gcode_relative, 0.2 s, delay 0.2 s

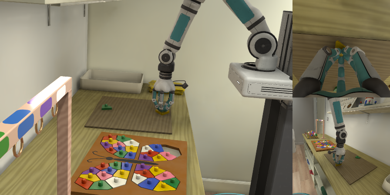R 460 -71 795, 0 0 -100, 75 66 0, 9, tips 0 -13 146, 12 -4 146, 7 10 147, -7 10 146, -12 -4 147. Base. Camera 493 1521 1313, 3 -96 -28, -100 -5 7

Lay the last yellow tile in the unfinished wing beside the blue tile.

G91 G1 X-1.9 Y24.6 Z23.5 A0.0 B0.0 C-2.1 S0.0
M100 (middle) 1.0 0.2 0.6
